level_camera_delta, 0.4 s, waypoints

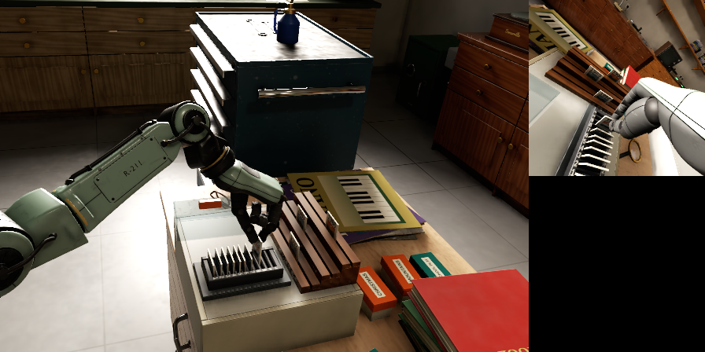R 23 553 714, 7 99 -13, 99 -5 15, 0, tips 20 49 148, 22 66 150, 8 55 75, -14 51 67. Base. Camera 771, 3 51 86, 100 -7 0

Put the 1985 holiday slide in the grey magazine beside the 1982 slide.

R496507502500497499500t501508497i502491497m500500500r500500500 B500500500
